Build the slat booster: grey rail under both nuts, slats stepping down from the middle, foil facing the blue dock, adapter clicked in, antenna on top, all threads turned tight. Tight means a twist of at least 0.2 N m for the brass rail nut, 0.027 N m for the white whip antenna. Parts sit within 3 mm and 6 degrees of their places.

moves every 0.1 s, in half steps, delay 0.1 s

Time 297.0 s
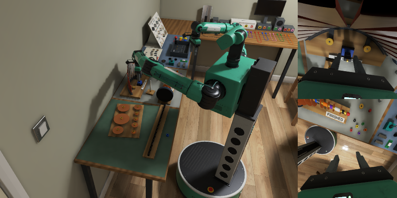C538 R589713670498600500472500596056e677675699 L481761646502600498522501598040e504683560

L501494497
L502478499
L504460495500498500500
L521452477500494500500
L541456453499492503500e482446455
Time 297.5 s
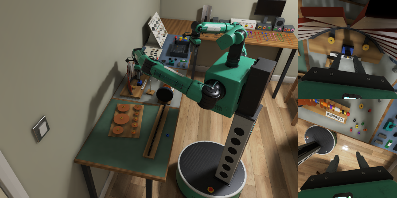C538 R589713669498600500472500596056e677675698 L484753644502600498519501598040e503679557

L559464434499488503500e480436441
L570474425498486501490e483440435
L568482426500486500500e486452442
L561484436500486500500
L546488450498490501500
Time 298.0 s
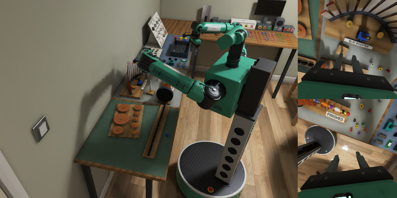C538 R589713669498600500472500596056e677675698 L500747626500600499507501600030e498662540

L532492465498492501500
L518496481
hold
L501500497
hold
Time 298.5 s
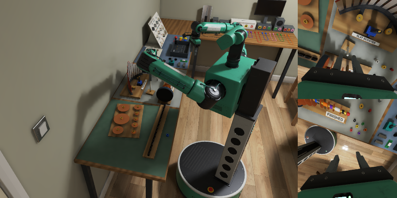C538 R589713669498600500472500596056e677675698 L503746623500600498505502600030e498660536

hold
hold
hold
R499498496
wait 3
L502512499
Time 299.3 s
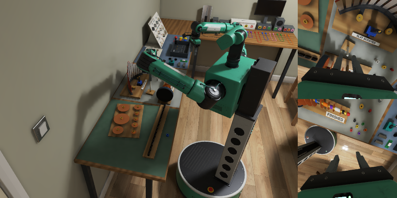C538 R589713669498600500472500596056e677675698 L503746623500600498505502600030e498660537

L501526502
R501498497 L500534500
L501532497
L501530497e499514510
L501524497502500499470
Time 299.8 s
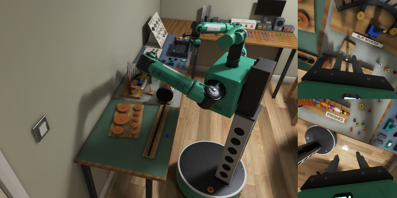C538 R589713669499600500472500596056e677675698 L503756624500600498505502600029e497664539

L501514497
hold
hold
L501496497
L500476500
L493452504501492502500
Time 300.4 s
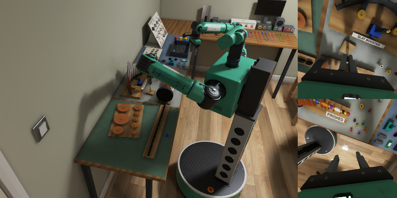C538 R589713669499600500472500596056e677675698 L503755624500600498505502600007e497664539

L472438526501460502500
L450434548498426501500e525482541
L441436559498410501500e533486557
L438438563499406503500e535494560
L441440559501410502500e535504563
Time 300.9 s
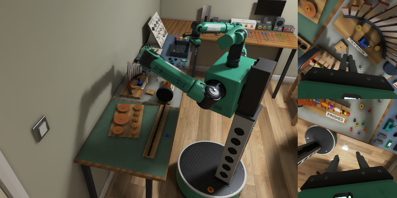C538 R589713669499600500472500596056e677675698 L492740635501600498451502587007e504660548

L446442553501418502500e529520562
L459456539499436503500e520532549
L472472526499454503500
L486486512501476502500
hold
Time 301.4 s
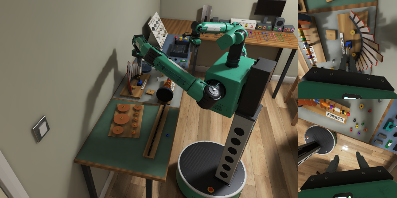C538 R589713669499600500472500596056e677675699 L481728647501600498409502542007e509664559

hold
L499498496
hold
hold
L502512499
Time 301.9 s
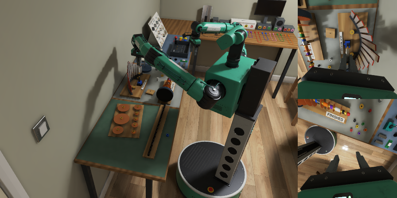C538 R589713669498600500472500596056e677675698 L480728647501600498410501543007e509664559

L500524500
L498524501
L497516499
L499510496
L501508494
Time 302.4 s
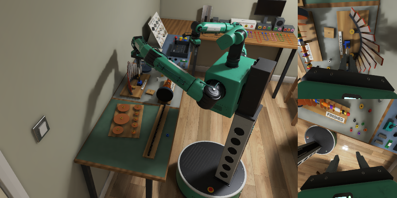C538 R589713669499600500472500596056e677675698 L480734647501600498410501543007e508667560

L501506494
L501506497
hold
hold
hold
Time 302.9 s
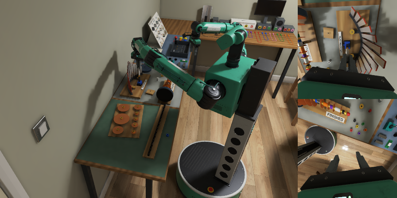C538 R589713669498600500472500596056e677675698 L480735647501600498410501543007e508668560

L501500497
L501502497
hold
hold
L501502497500550500500e501512504
L502502499500598500500
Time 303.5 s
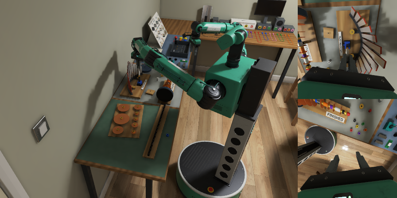C538 R589713669498600500472500596056e677675698 L480735647500600498423502564007e508668560

L501502497502618499500e497516502
L501502497502620499500
L502502496502620499500
L502502496502620499500e494514499
L499502496502620499500
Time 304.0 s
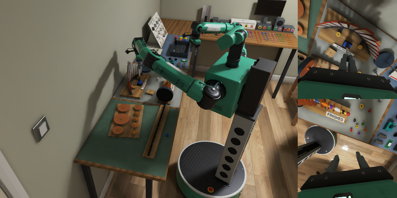C538 R589713669498600500472499596056e677675698 L481735647500600498511502599007e506671559

L499502496502620499500
L499502496502620499500e494514499
L499502496502620499500
L499502496503620501500
L499502496503620501500e494514499
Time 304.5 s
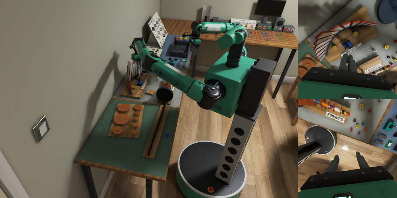C538 R589713669498600500472500596056e677675698 L481735647499600499597501523007e504674557

L499502496502620499500
L501500497502620499500e497516502
L499500498502620499500
L499500498502620499500e499516503
L501500497503620501500
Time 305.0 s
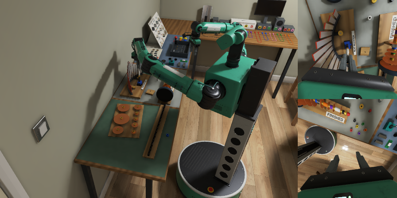C538 R589713669498600500472499596056e677675698 L480735647500600499563499423007e503677556

L501500497503620501500e498512501
L499500498502620499500
L499500498502618499500e503510508
L499500498502618499500
L499500498502612499500
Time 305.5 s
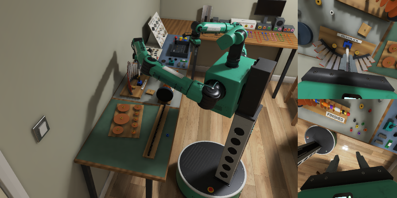C538 R589713669498600500472499596056e677675698 L480736647501600499459500409007e502679557

L501500497502570499500
L501500497
L501500497501504502500
hold
L501500497501500502510
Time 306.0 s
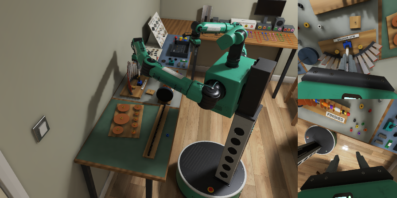C538 R589713669498600500472499596056e677675698 L480736647501600499441500420007e502681557

hold
hold
hold
L501496497500492500500e506498506
L501498497500454500500e507494510
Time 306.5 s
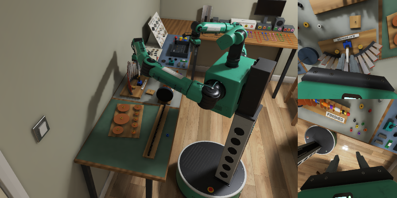C538 R589713669499600500472500596056e677675698 L480736647501600499442500418017e502680556

L501498497500412500500
L501498497500392500500
L501496497501390502500e503494505
L502498496501390502500
L502496496500388500500e506492508
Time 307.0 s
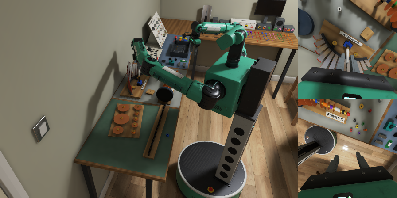C538 R589713669498600500472500596056e677675698 L480736647500600501541501409017e502678556

L502498496500388500500
L501496497498390501500
L501498497498390501500e509494511
L501498497500390500500
L501496497501390502500e507492507
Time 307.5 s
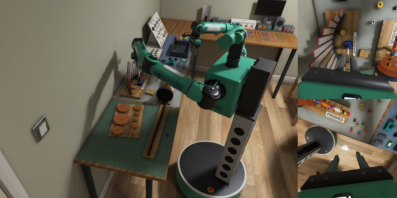C538 R589713669498600500472500596056e677675698 L480736647499600500599501489017e503676557

L499498496500388500500
L502498496500388500500e509492513
L502500496498390501500
L501496497498390501500
L501498497501388502500e508496512
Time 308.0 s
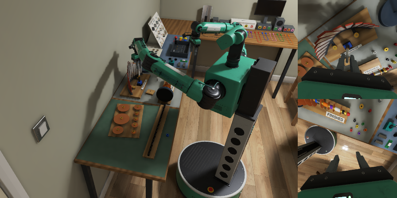C538 R589713669498600500472500596056e677675698 L480736647499600498568502574017e505673558

L502498496501388502500
L502498496500390500500e509494511
L502498496500390500500
L501496497501390502500
L499498496499388503500e509496511
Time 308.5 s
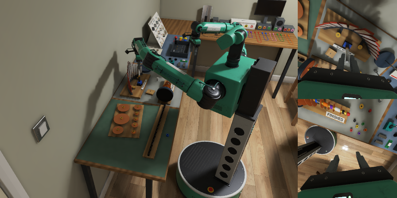C538 R589713669498600500472500596056e677675699 L480736647500600498471502596017e506670559

L499498496500388500500
L503498498500390500500e512494511
L502498496500398500483
L501496497501436502500
L501498497500476500500
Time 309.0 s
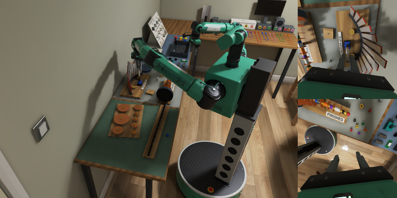C538 R589713669498600500472500596056e677675698 L480736647501600498407501537007e508668559

L501498497500496500500
L501498497500508500500
L502498496500550500500e501508504
L502498496502596499500
L501498497502616499500e497516502
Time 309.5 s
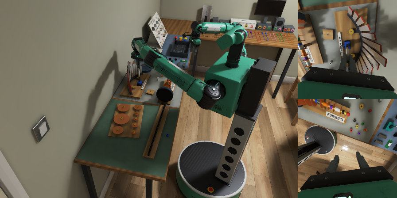C538 R589713669498600500472500596056e677675698 L480736647500600498433502574007e507669559

L501498497502618499500
L501498497500620500500
L499498496500620500500e497516502
L499498496502620499500
L498498497502620499500e498512501
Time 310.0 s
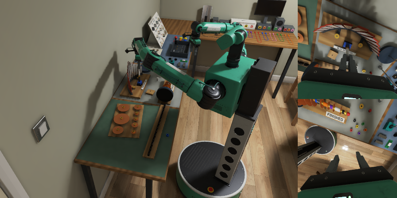C538 R589713669498600500472500596056e677675698 L480735647500600498527502596007e505672558

L499500498500620500500
L499500498501620502500
L501500497503620501500e496512501
L501500497503620501500
L499498498503620501500
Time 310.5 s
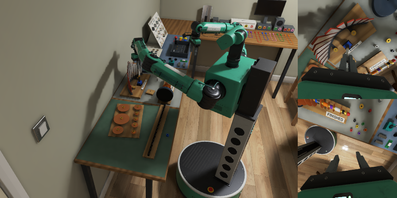C538 R589713669498600500472499596056e677675698 L480736647500600499598501517008e504675557

L499498498503618501500e497514502
L499500498503618501500
L501498497503620501500e498510501
L501498497503620501500
L500498500503620501500e499514503
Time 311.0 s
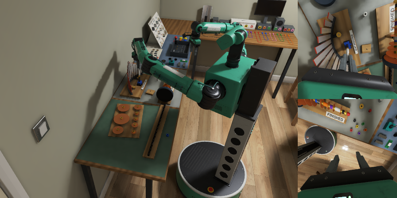C538 R589713669498600500472500596056e677675698 L480736647500600499559499419008e503678557

L500500500502620499500
L502498499503620501500e501510504
L501498497504620499500
L501498497503612498500e501508502
L501498497502570499500
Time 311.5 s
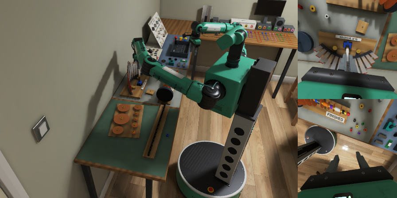C538 R589713669499600500472500596056e677675698 L480736647501600499449499414008e503680557

L502498499503526501500
hold
hold
L502498499503500501510
hold
L501498497
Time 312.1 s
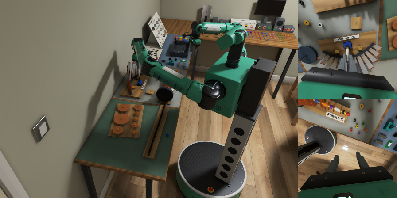C538 R589713669498600500472500596056e677675698 L480736647501600499445500417018e503680557

hold
L499498496500492500500
L501498497500450500500
L501498497500404500500e504496507
L501498497500384500500
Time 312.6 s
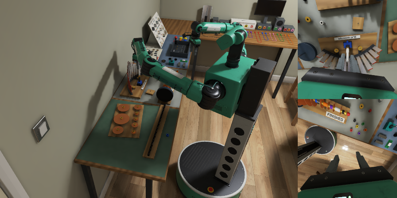C538 R589713669498600500472500596056e677675698 L480736647501600500478500402018e502679557

L502498496499382503500
L502498496499380503500e505494504
L501498497500380500500
L501498497500380500500e508492509
L501500497500380500500
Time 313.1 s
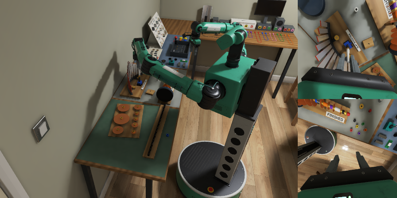C538 R589713669499600500472500596056e677675698 L480736647500600500578500438018e503677556

L501496497498380501500
L499498496498380501500e509494511
L499498496501380502500
L501496494501380502500e507488507
L501498494500380500500
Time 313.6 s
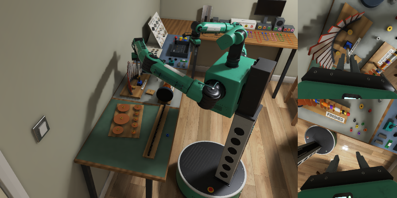C538 R589713669498600500472500596056e677675698 L480736647499600500594501533018e504674557

L501498497500382500500
L501500497500382500500e509496511
L501498497498380501500
L502496496498380501500e512492511
L502498496501380502500
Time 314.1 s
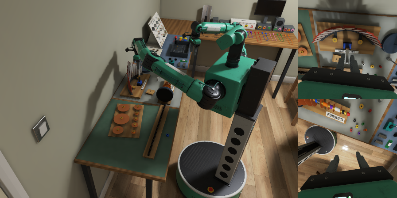C538 R589713669499600500472500596056e677675698 L480736647500600498511502599018e506671559

L501498497501380502500
L501498497500380500500e511494512
L502498496500380500500
L502496496499388503483
L502498496498430501500
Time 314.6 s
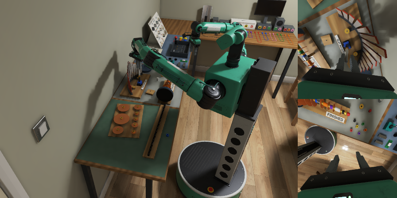C538 R589713669498600500472500596056e677675699 L480736647501600498416501554017e507668559

L501498497500476500500
hold
L501498497501508502500e504502507
L501498497502550499500e503506505
L501498497502594499500
